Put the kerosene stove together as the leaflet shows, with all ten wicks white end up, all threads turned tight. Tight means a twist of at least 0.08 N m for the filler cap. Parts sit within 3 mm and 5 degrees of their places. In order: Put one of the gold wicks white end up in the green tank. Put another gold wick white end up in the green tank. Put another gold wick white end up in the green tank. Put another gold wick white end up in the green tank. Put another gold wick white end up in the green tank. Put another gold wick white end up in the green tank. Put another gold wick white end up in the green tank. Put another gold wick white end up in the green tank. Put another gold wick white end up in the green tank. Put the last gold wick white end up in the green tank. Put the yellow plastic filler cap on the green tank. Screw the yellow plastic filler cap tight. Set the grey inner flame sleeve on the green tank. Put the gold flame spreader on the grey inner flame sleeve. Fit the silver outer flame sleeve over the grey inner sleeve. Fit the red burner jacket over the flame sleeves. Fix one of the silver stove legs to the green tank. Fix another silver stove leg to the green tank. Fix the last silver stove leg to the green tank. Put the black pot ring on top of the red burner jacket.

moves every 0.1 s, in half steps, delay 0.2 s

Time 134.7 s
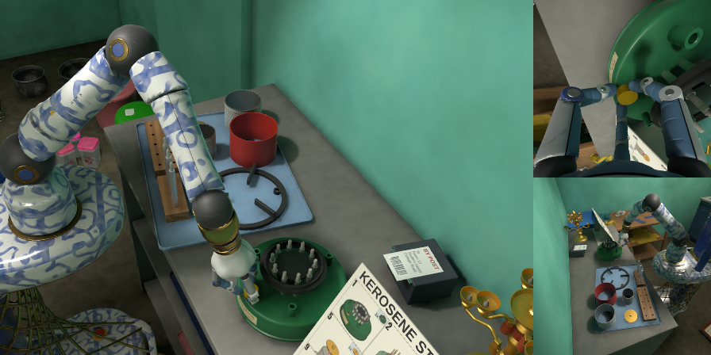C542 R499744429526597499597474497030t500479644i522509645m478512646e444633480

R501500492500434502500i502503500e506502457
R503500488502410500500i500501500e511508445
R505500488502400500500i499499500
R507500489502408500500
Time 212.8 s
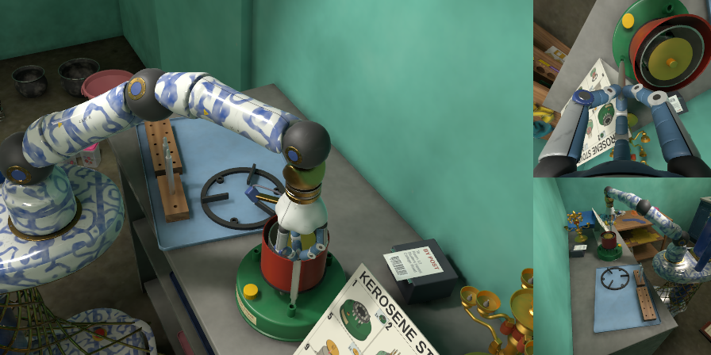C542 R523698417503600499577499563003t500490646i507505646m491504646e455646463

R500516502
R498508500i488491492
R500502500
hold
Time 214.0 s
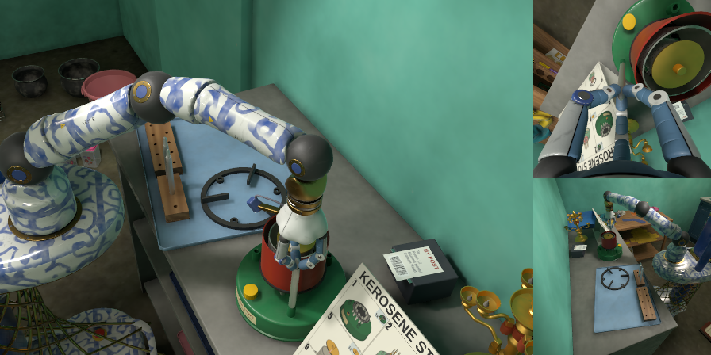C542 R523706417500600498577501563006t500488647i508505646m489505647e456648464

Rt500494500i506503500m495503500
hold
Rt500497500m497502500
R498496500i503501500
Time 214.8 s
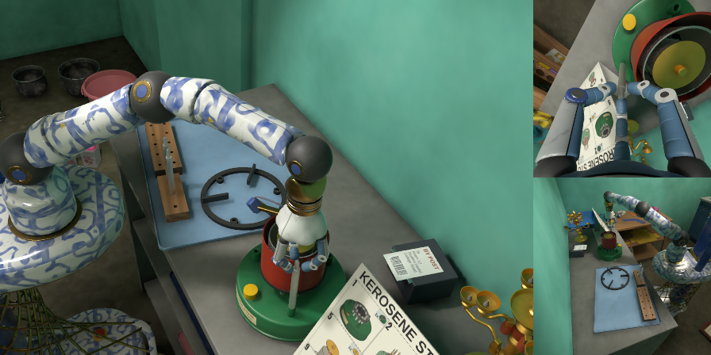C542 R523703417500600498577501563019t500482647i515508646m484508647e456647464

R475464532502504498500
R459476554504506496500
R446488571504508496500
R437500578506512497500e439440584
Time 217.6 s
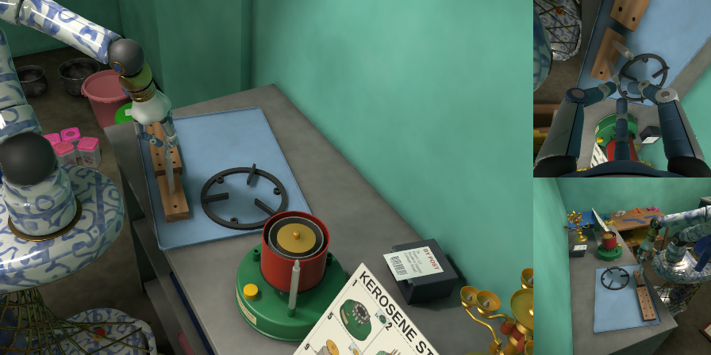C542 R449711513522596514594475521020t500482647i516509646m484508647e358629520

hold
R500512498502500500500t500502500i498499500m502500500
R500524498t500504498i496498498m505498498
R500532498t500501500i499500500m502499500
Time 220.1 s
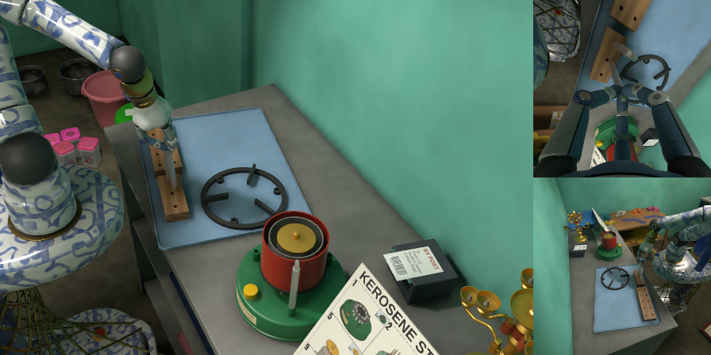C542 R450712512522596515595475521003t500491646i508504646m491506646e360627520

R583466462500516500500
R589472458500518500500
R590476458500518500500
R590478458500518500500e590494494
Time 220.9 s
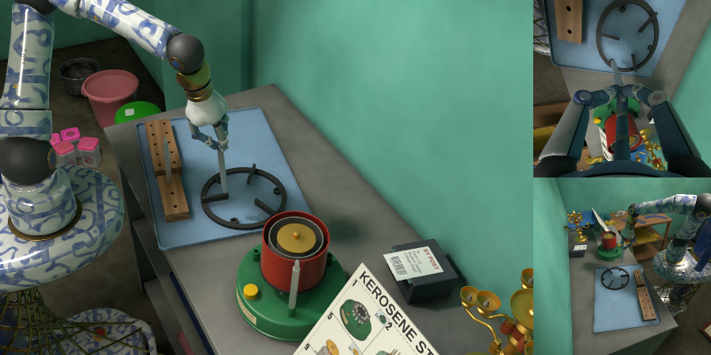C542 R487699495524597509597476497003t500491646i508504646m491506646e397623517

R588480456500518498500e587524490
R588482454500518500500
R588482452500518500500
R588484450500518498500
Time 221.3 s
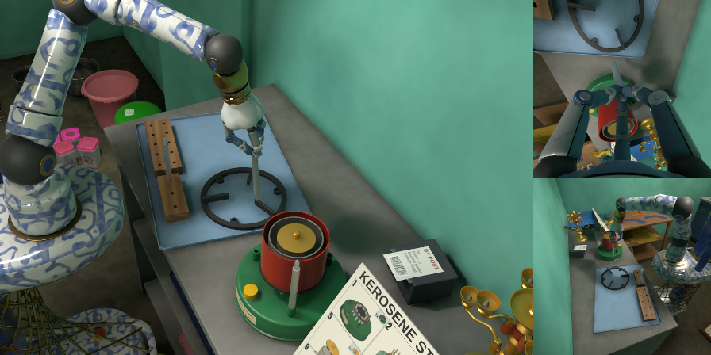C542 R506695485524597506596477484003t500491646i508505646m491506646e417628515

R583486446500518498500
R581488440500518498500m515489490e583540460
R574490433500518498500e578542451
R567496426500518498500e571540441
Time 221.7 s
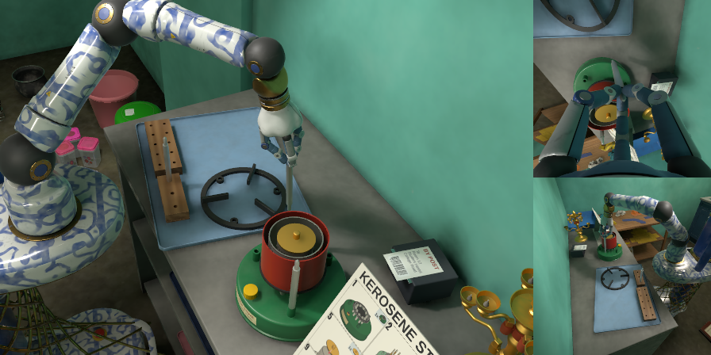C542 R525691473524597502593477471003t500491646i508504646m491506646e436636506

R559500422500518498500
R551506423500516498500
R539516440500512498500
R527524461500508498500
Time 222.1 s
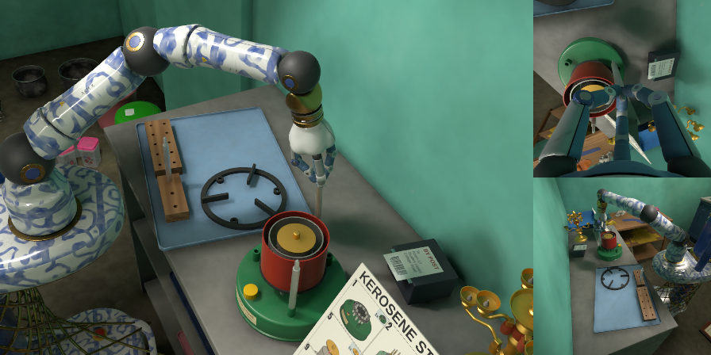C542 R538691457524597498588477459003t500491646i508504646m491505646e451644492

R512526483
R504522496
R498514502500500500500
R500506502
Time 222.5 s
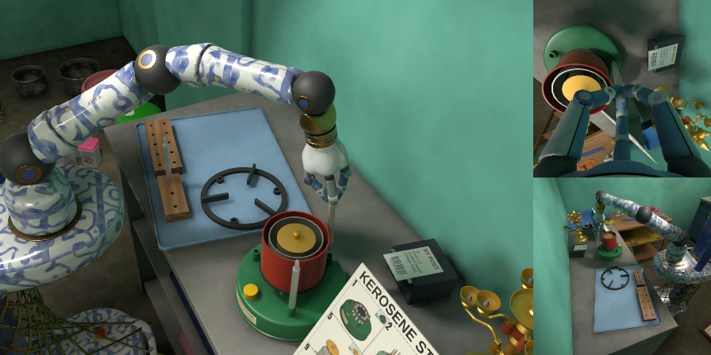C542 R542696451525597498587477456003t500491646i508504646m491505646e454647488

R500502500
R500502500
hold
hold
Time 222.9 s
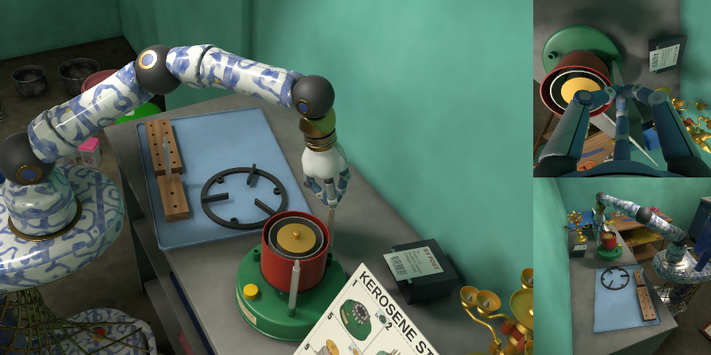C542 R542697451524597498587477456003t500491646i508504646m491505646e454648488

hold
R508500499500500504500
R516502501501500510500
R520504498499500512500
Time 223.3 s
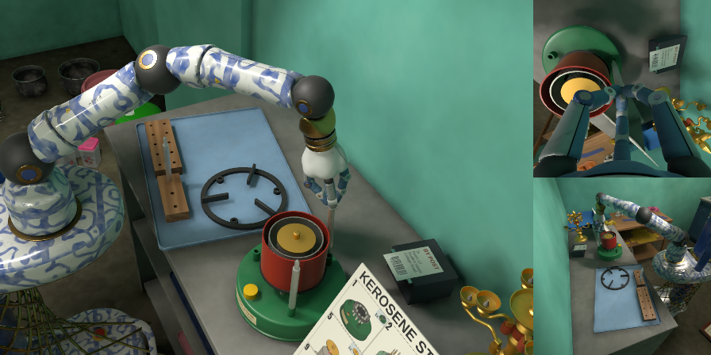C542 R542698452523597498587478456003t500491646i508504646m491505646e455649487

R516504499499500510500
hold
R502500500
R500498500502500500500
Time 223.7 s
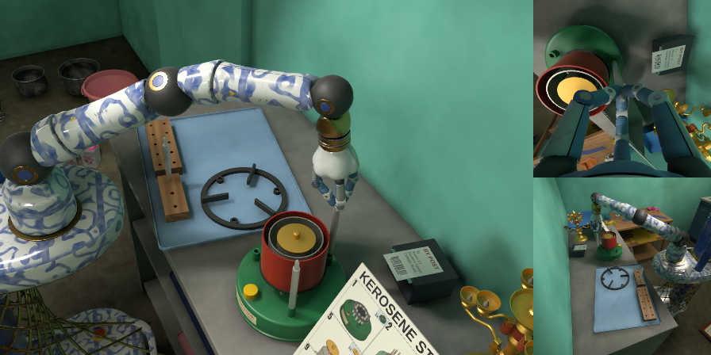C542 R545699451516599497588484456003t500490646i508504646m491505646e460655478

hold
Rt499513493i485493491
hold
hold
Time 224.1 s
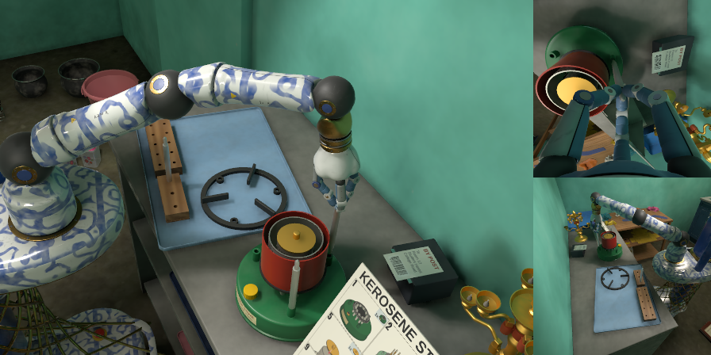C542 R545698451516599498588485456003t500491646i508504646m491505646e460655478

R502500500498500500500
R502504502
R500510502
R498514500
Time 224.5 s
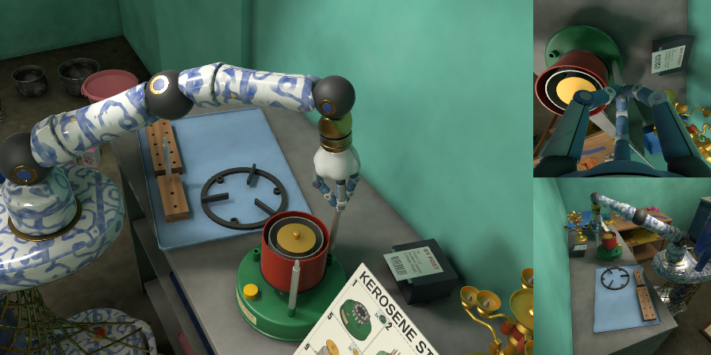C542 R546699451516599497588484456003t500491646i508505646m491505646e460655478

R498510500
hold
hold
hold
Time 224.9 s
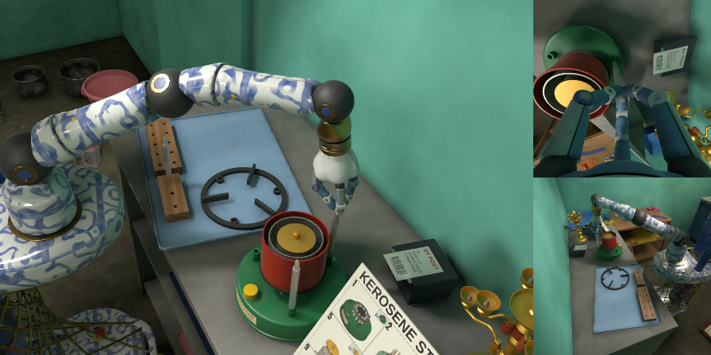C542 R545701451516599497588484456003t500491646i508505646m491505646e460655479

R502508500
R502518500500500502500t499510495i489494494m512492493
R500522500t500503498i496498498m504497498
R500520500t500499500i501500500m499500500
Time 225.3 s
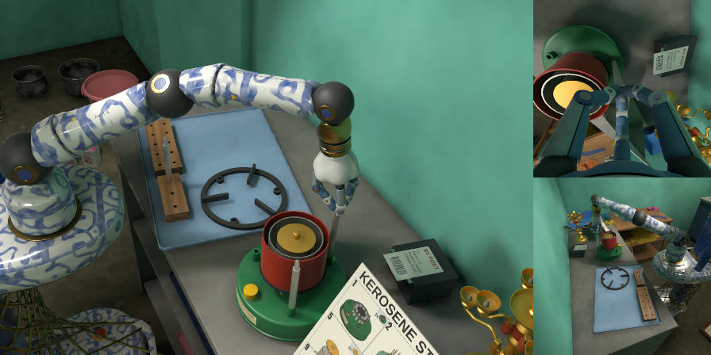C542 R546703451515599497588485456003t500491646i508505646m490505646e460656479

R498512500t500499500i501501500m499501500
R500504500t500499500i501501500m499501500
R500500500t500498499i502501499m498501499
Rt500494499i505503499m495503499
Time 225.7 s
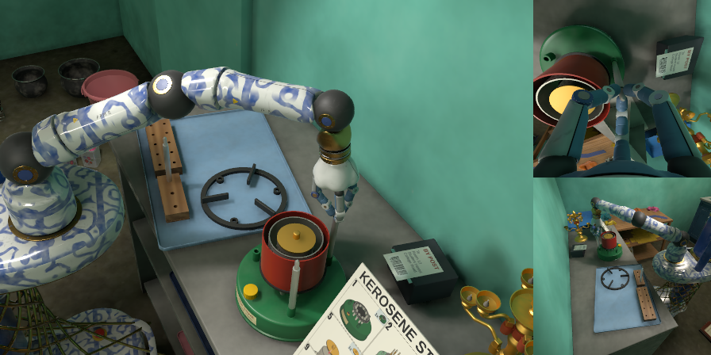C542 R546706451515599497588485456008t500488647i510506647m489507647e461657481

Rt500494500i505503500m495503500
Rm497502501
R500496500
R500482500
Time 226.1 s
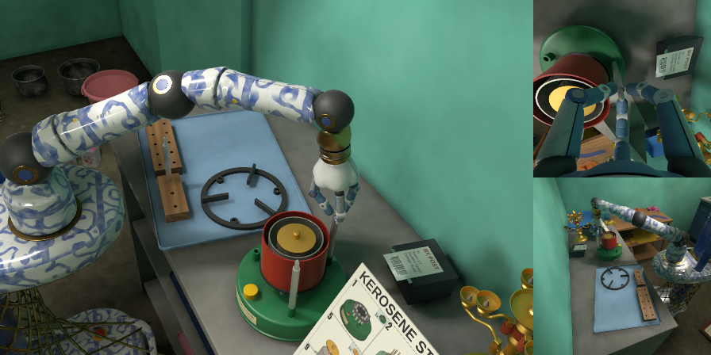C542 R546706451515599497588485456018t500483646i514508646m484509646e461657481

R498464500i501501500
R496452500500498500500
R492450505498494500500
R478460518498486500500e488478527
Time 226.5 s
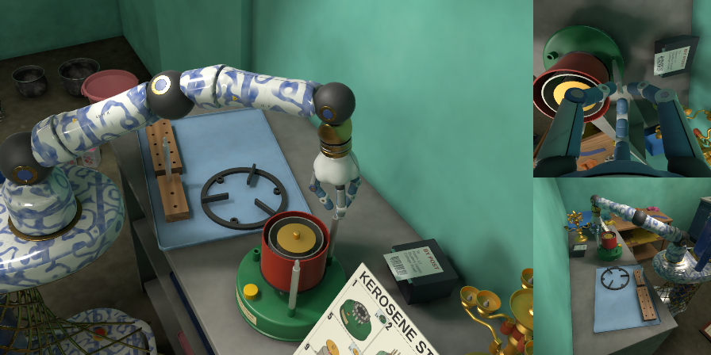C542 R545699452515599497589485456020t500482646i515509646m484509647e460655478

R461472532498474502500e471464561
R448486541498466502500e461454574
R442496542498464502500
R442502542496464502500
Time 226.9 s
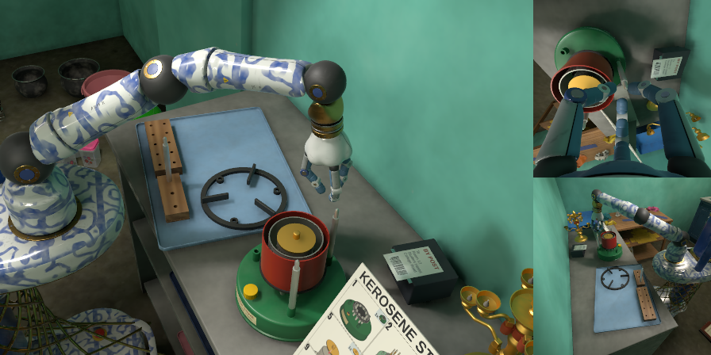C542 R538693457515599498595485473020t500482646i515509646m484509647e454648488

R442506542496464504500
R442508542496464504500
R444508543496462504500
R444508543498462504500e449472537
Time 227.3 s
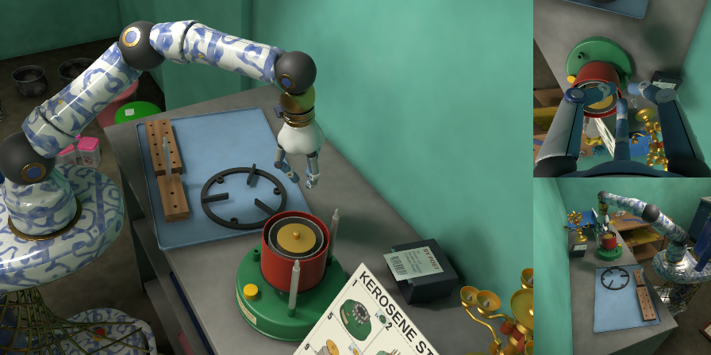C542 R525694466515599500599485500020t500482646i515509646m484509647e442638501

R444508541498464504500
R444508541496464504500
R442508544496464504500
R442508544498464504500
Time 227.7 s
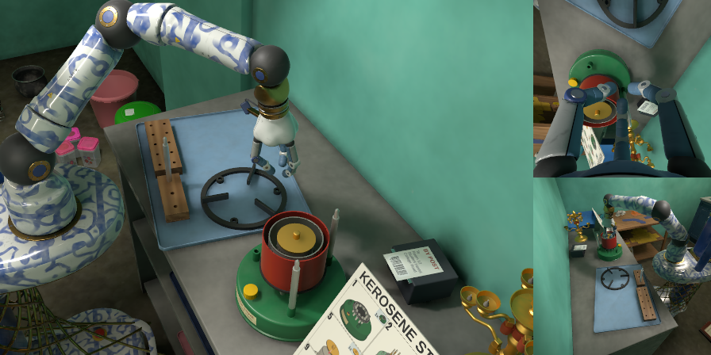C542 R513696476512599502595488528020t500482646i515509646m484509647e431631508

R444508541498464502500e445474513
R444506541496464502500
R444508543496464504500
R444508541498464504500
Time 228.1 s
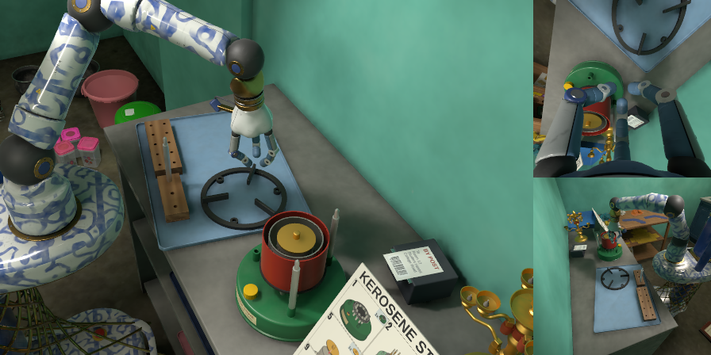C542 R500698485511599503584490553020t500482646i515509646m484509647e417625510

R444508541498462504500
R444508543496462504500e447480495
R444508543496464502500e447482495
R444508541498464502500e449482487
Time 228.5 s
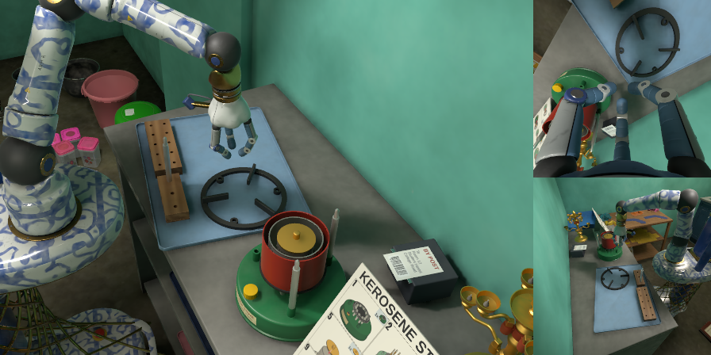C542 R486701496507600503563493577020t500482646i515509646m484509647e405619509

R444506541498464504500
R444506543498464504500
R444508543496464502500
R444508541496464502500
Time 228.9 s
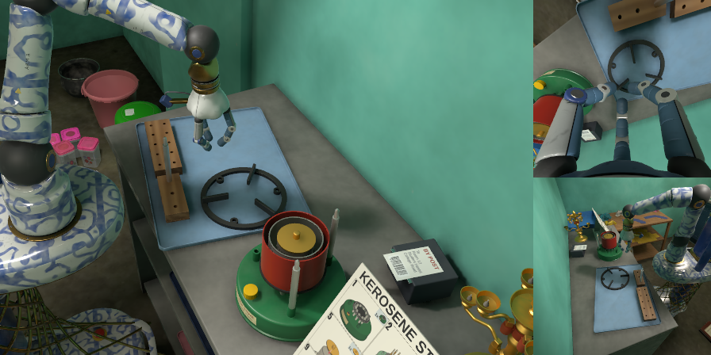C542 R475702504505600503543495590020t500482646i515509646m484509647e394615505

R444508541498464504500e464488479
R444508541498464504500e466490481
R444508543498462502500e468492481
R444510543498462502500
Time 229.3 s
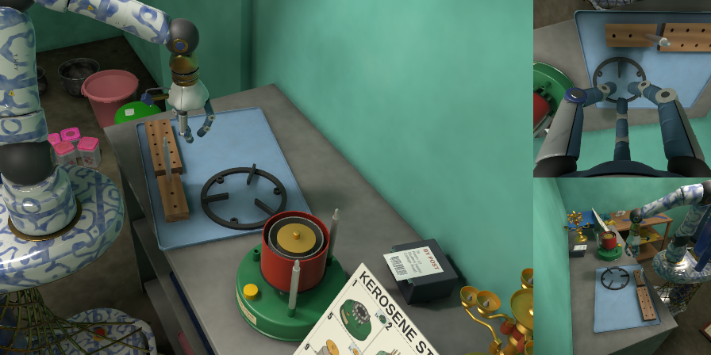C542 R462704513503600502517498599020t500482646i515509646m484509647e385613500

R444512541496464504500
R447516539498466504500
R453520536498470502500
R470524523498480502500
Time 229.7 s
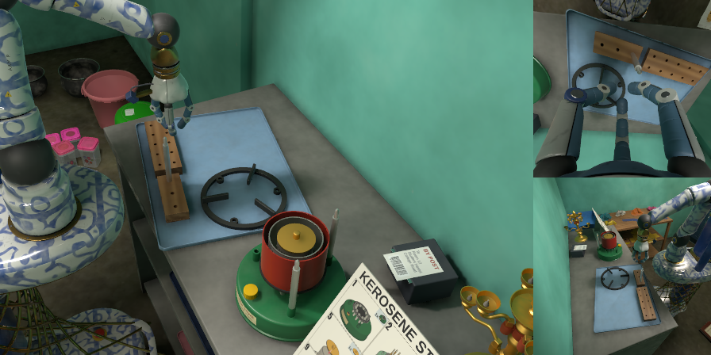C542 R450707522501600501489500599020t500482646i515509646m484509647e379611496

R487524509500492502500
R498514502
hold
hold
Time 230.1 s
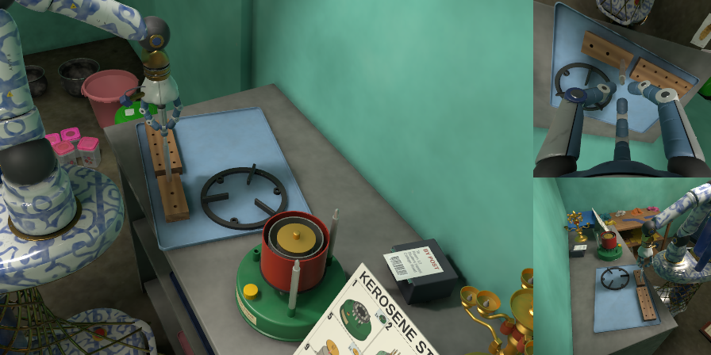C542 R446711525500600500480500598020t500482646i515509646m484509647e379611497

R500500500
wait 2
R500512500t500502500i499499500m502499499
R500524500t500503499i497498499m505497498
R500532500t500502500i499499500m502499500
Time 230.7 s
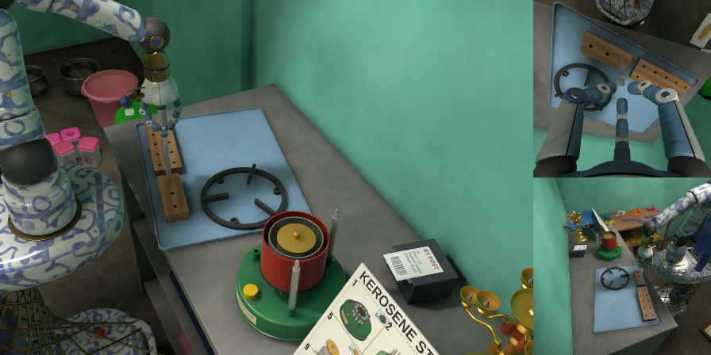C542 R446712525500600500480500598020t500482646i515509646m484509647e379612497

R500534500t500503499i496498498m504498498
R500530500t500507497i491495496m509495496
R500522500t500499501i501500501m499501501
R500512498
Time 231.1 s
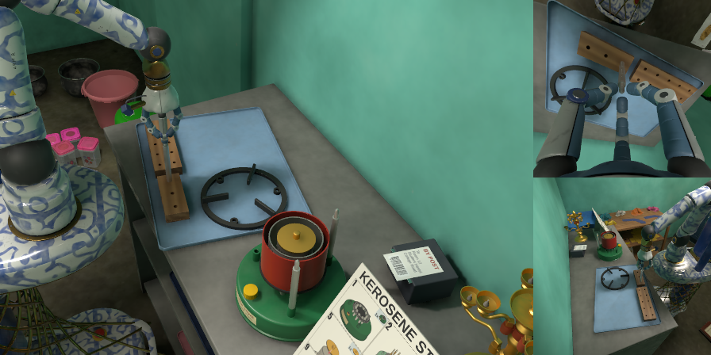C542 R445719525500600500480500598012t500486646i512507645m488507645e381613501

Rt500496502m494503503
Rm497501501
Rt500503500i498499500m502498500
Rt500506500i496498500m505497500
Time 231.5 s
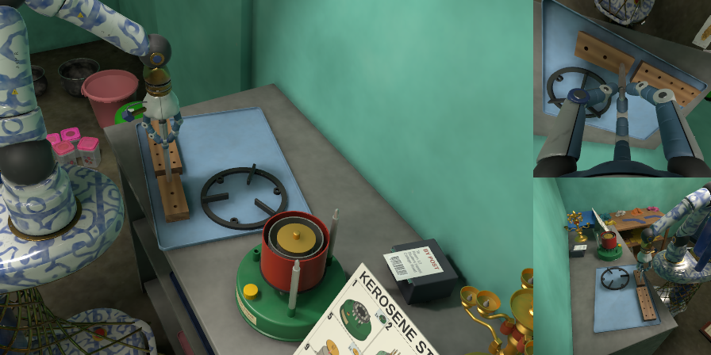C542 R445721525500600500480500598016t500484647i514508646m486508647e382613502

hold
Rt500506500i496498500m505497500
Rt500506500i496498500m505497500
Rt500503499i497498499m504498498
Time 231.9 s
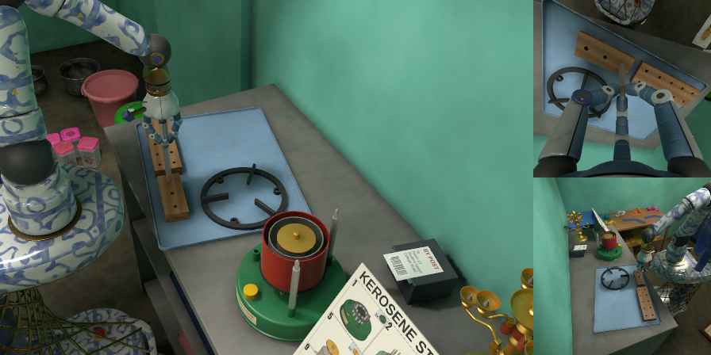C542 R445721525500600500480500598007t500489647i511506647m490506647e382613502

Rt500506495i491494494m510494493
Rt500511493i485491490m516491489
R500498500t500513492i483491489m517490488
R500482500i484492490m516491489e492500497
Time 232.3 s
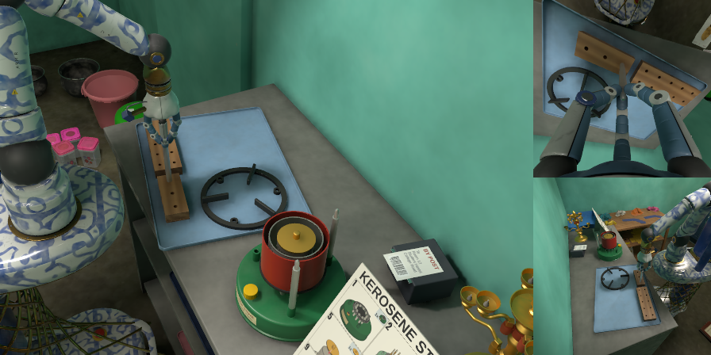C542 R445721525500600500480500598004t500491647i510505647m491505647e382613502

R502464500e489496485
R506454495500502500500
R513450485498504500500
R529454463498512500500
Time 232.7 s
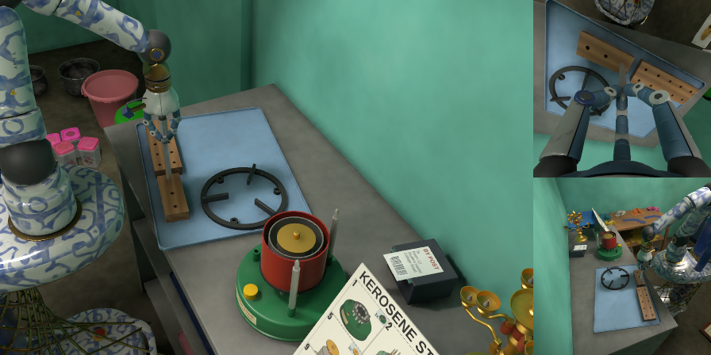C542 R446716525500600500480500598003t500491646i509505646m491504646e380612498

R545458444500520500500
R558466430500524500500
R563474424500526500500e534500499
R565480422498526500500e539502508
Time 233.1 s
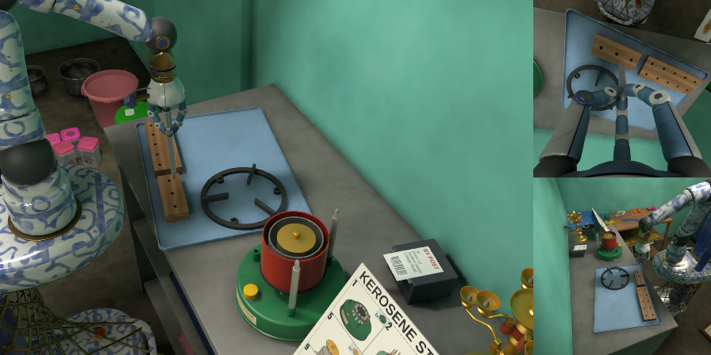C542 R453706516500600500491500600003t500491646i509505646m491504646e383610493

R565482420498526500500e543506512
R565480420500528498500e548508516
R565480422500528498500e552512521
R563482422498528500500e560518523
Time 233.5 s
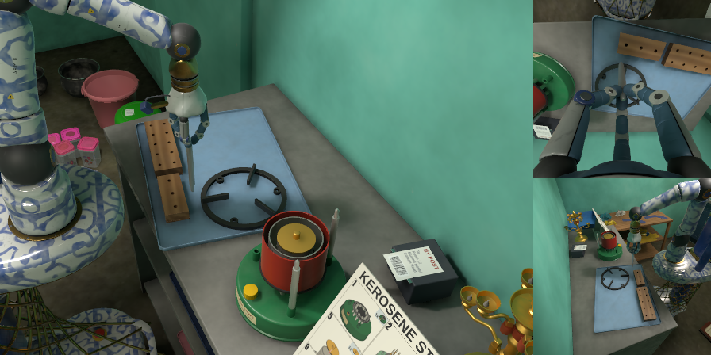C542 R468702499499600500511500599003t500491646i509505646m491504646e393611495

R565482420498528500500e566522520
R567480420500526498500e572524516
R565480420500526498500
R565480420500528498500
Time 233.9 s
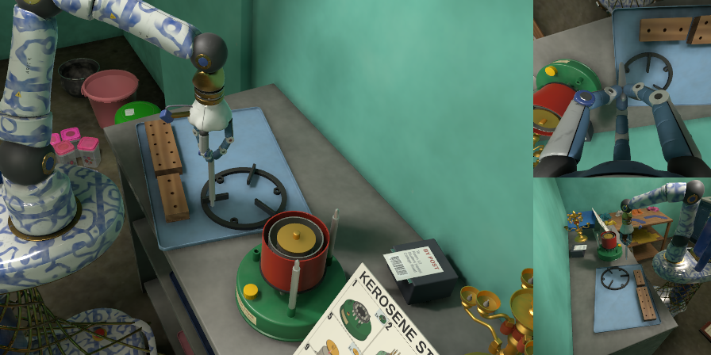C542 R482697482499600500532500595003t500491646i509505646m491504646e408616500

R565482420500528498500t500511494m516492490
R561486422498526498500e581536485
R556490429498524500500e575538481
R543500446500518498500i483492489e556532481
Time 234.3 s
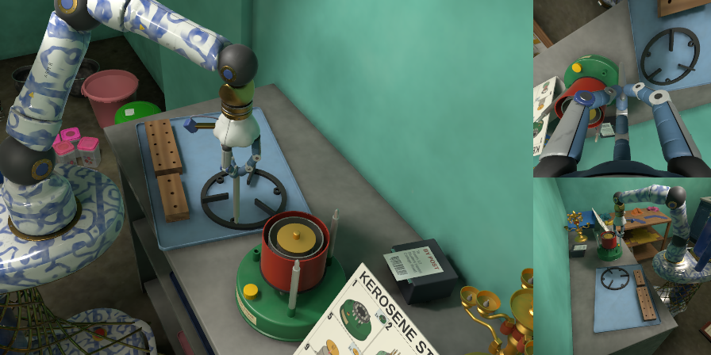C542 R496693464500600500550500586003t500491646i509505646m492505646e425623498

R529512463500512498500e537522485
R512518483500508498500
R504520496
R500516502
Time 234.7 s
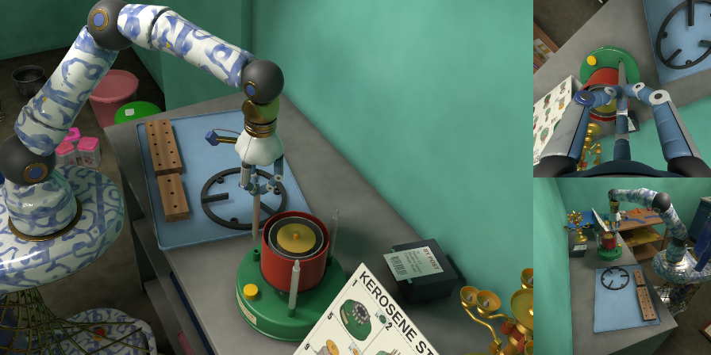C542 R505695454499600500560500580003t500491646i509505646m491505646e435628494

hold
R500502500
hold
hold
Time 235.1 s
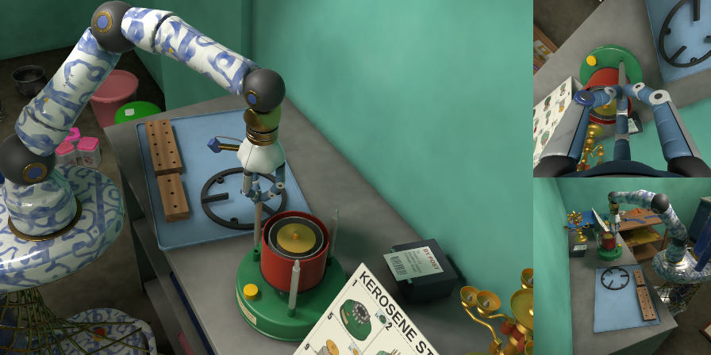C542 R505697454500600500561500579003t500491646i509505646m491505646e435629495

hold
R498504498
R496512496
R498516496502500500500
R500516498
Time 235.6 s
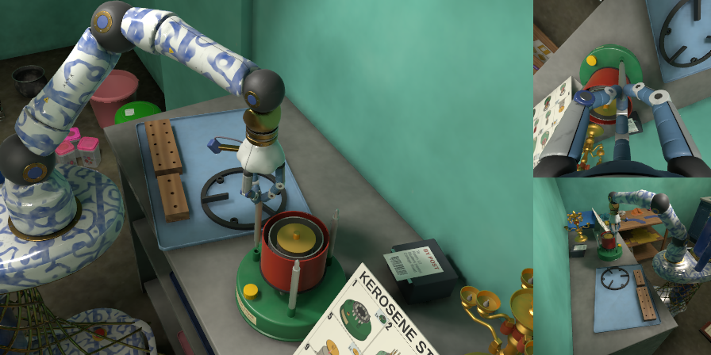C542 R505698453500600500561500579003t500491646i509505646m491505646e435629495

hold
R498502500
hold
hold
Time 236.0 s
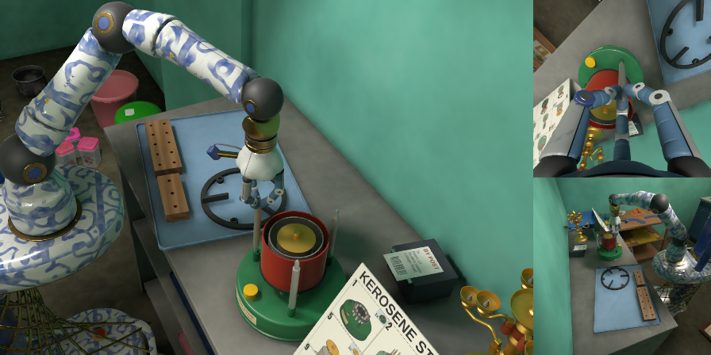C542 R505701453500600501561499579003t500491646i509505646m491505646e435629495

R502508500
R502518500t500508495i487494492m513494492
R500522498t500503499i495498498m505498498
R500518498t500499500i501500500m499500500
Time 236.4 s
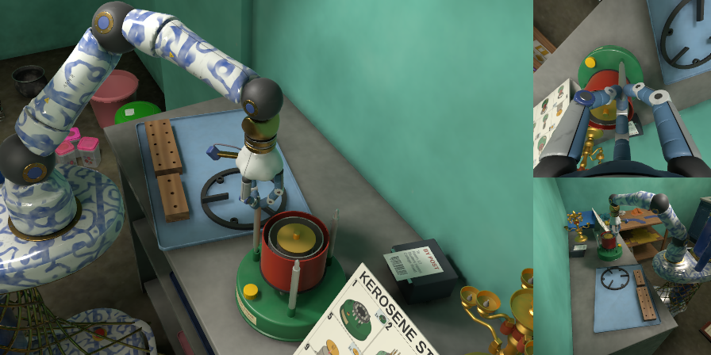C542 R505703453500600501561499579003t500491646i509505646m491505646e436629495

R500512500t500499500i501501500m499501500
Rt500498499i501501499m499501499
Rt500498499i501501499m499501499
Rt500494500i505503500m495503500
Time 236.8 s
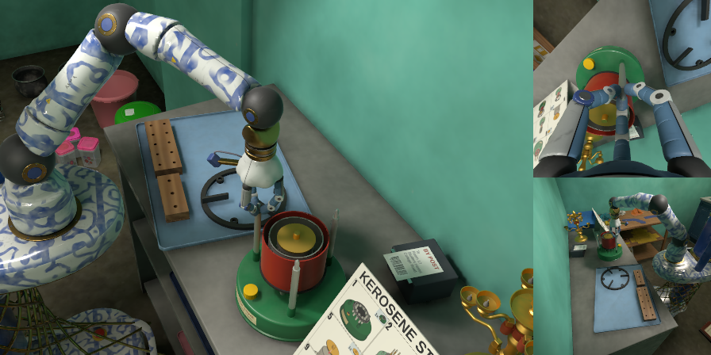C542 R505706453500600501561499579007t500489646i511506647m490506647e436630495

R500500500m495503500
Rt500495501i503502501
R500498500
R500482500
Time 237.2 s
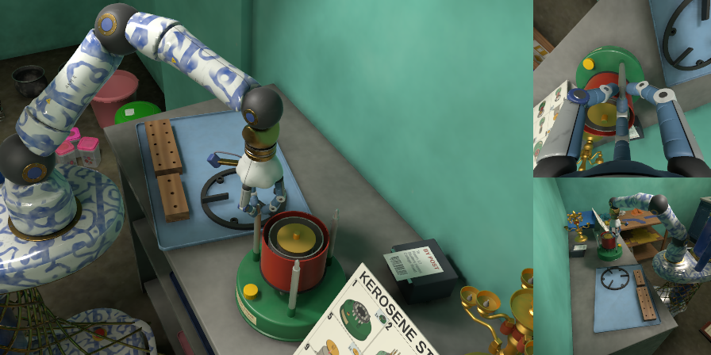C542 R505706453500600501561499579017t500484646i515508646m486508646e436630495

R500464500e494496503
R498456504
R497458512498498500500t500497500i502501500m498501500
R491470533498494500500t500492500i507504500m493504500
